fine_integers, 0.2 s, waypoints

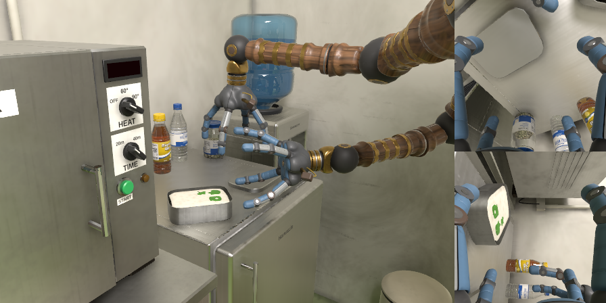R 603 18 977, 74 67 -4, 49 -51 71, 195, tips 0 -110 179, 110 0 179, 0 110 179, -109 0 179. L 741 -137 992, 6 -3 -100, -22 97 -4, 187, tips 0 103 179, 103 0 179, 0 -103 179, -103 0 179. Camera 62 854 1352, 55 -77 -32, -81 -58 0
60274,1796,97749,16206,15397,21551,19540,0,-10965,17890,10952,2,17894,0,10951,17894,-10948,2,17895,74144,-13705,99229,-3507,30684,-539,18657,0,10315,17890,10296,-3,17885,2,-10302,17883,-10301,-1,17884

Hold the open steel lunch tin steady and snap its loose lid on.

60257,1780,97763,16199,15399,21557,19540,0,-10955,17894,10935,2,17900,0,10935,17900,-10935,2,17900,71397,-16909,96024,-1368,31138,-173,18620,0,10309,17893,10319,-3,17940,2,-10325,17938,-10323,-1,17939
